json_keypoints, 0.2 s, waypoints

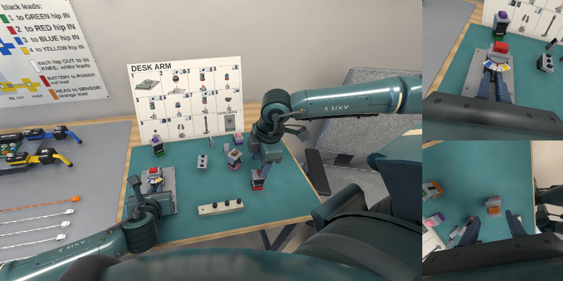R 336 -340 106, 0 -1 -100, -93 37 -1, 54. L 456 -51 34, 76 -29 -58, -36 -93 0, 13. Base. Head -30 45. Camera 100 -40 563, 61 -35 -71, -50 -87 0
{"right": {"points": [335.3, -339.7, 225.5, 370.0, -354.0, 105.7, 301.7, -326.6, 105.3]}, "left": {"points": [364.8, -16.2, 103.7, 450.2, -66.6, 34.1, 461.9, -36.2, 34.1]}, "base": [0.0, 0.0, 0.000], "head": [-0.523, 0.786]}

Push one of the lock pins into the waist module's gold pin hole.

{"right": {"points": [333.5, -340.9, 220.5, 367.9, -355.8, 100.7, 300.0, -327.2, 100.3]}, "left": {"points": [366.0, -17.5, 104.3, 453.6, -62.7, 35.1, 461.0, -43.7, 35.1]}, "base": [-0.1, -0.2, 0.000], "head": [-0.520, 0.786]}
